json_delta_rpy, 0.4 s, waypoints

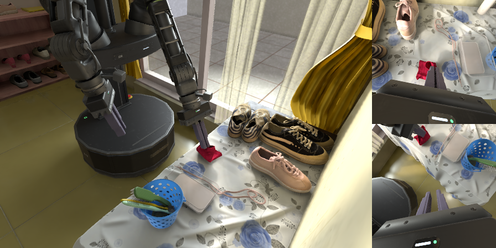R 463 -305 165, 17 20 -96, 76 -64 0, 18. L 640 -93 62, 50 -7 -87, -21 -98 -4, 3. Camera 938 -564 595, -50 60 -63, 76 65 2

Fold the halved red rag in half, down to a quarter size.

{"right": {"position": {"x": 0.0, "y": -0.2, "z": 0.0}}, "left": {"position": {"x": 6.1, "y": 29.2, "z": -9.3}, "rotation": {"roll": -9.5, "pitch": 2.1, "yaw": -0.1}, "grip": 0.05}}
